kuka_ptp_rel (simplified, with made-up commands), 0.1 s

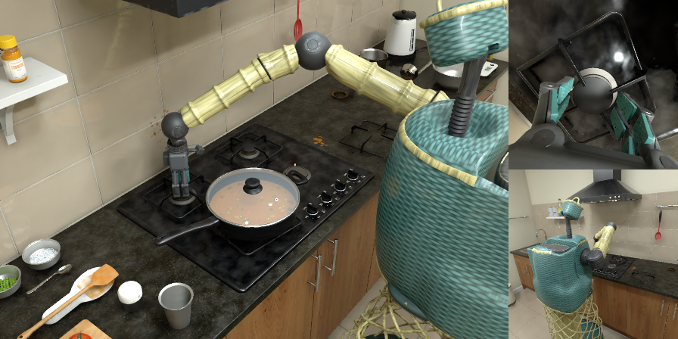R joints 111 -7 49 68 -50 -62 12, 821 221 46, 0 1 -100, -70 71 1, 74. Torso joints 629. Base. Camera -261 1117 1098, 53 -62 -58, -77 -64 -1

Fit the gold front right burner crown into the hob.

PTP_REL {A1 0.54, A2 0.48, A3 0.39, A4 0.44, A5 -0.05, A6 -0.41, A7 0.27}
